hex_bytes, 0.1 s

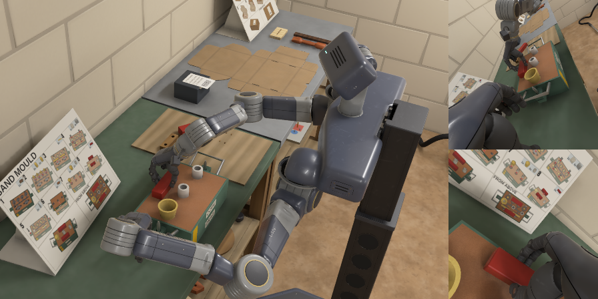R -106 1136 1282, 5 100 -2, -92 5 39, 31, tips 16 24 124, 24 70 126, 7 70 126, -10 43 56, -22 42 51. L -133 1047 939, 2 98 17, -7 17 -98, 62, tips 15 -8 125, 21 -85 126, 4 -85 126, -13 -86 122, -28 -87 109. Base. Camera 2109, 4 61 79, 100 -7 0

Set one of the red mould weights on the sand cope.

800800800800800800A638017EF8017FE8128017FD8118028008008008008008008008008008008008005A4800800800800800800800800800800800800800800800800800800
